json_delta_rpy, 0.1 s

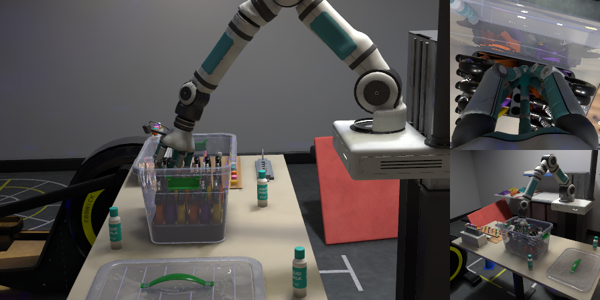R 649 -121 147, 37 7 -93, -62 -73 -30, 19, tips 0 -17 146, 16 -5 147, 10 14 146, -11 15 146, -16 -5 147. Base. Camera 436 1735 718, 2 -97 -26, -100 -1 -3

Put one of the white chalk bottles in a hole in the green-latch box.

{"arm": {"position": {"x": 0.2, "y": 0.1, "z": -0.3}, "grip": 0.03}}
